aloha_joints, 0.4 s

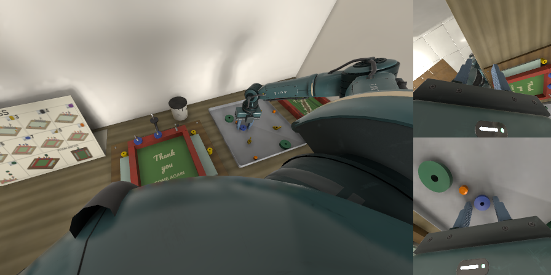R joints 73 72 -105 89 -96 59 -132, 407 -453 818, 0 -1 -100, -47 -88 1, 47. L joints 88 87 -83 129 -86 95 -92, 318 351 1036, -1 0 -100, 71 -71 -1, 45. Torso joints 445. Base. Head -31 53. Camera 93 -38 1364, 52 -31 -80, -51 -86 0
[1.544, 1.516, -1.450, 2.258, -1.508, 1.655, -1.613, 0.41, 1.282, 1.256, -1.837, 1.557, -1.676, 1.030, -2.303, 0.43, 0.445, 0.000, 0.000, 0.000, -0.540, 0.925]

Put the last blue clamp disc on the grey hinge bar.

[1.544, 1.516, -1.450, 2.257, -1.508, 1.655, -1.613, 0.41, 1.282, 1.255, -1.837, 1.556, -1.676, 1.030, -2.303, 0.03, 0.445, 0.000, 0.000, 0.000, -0.539, 0.925]
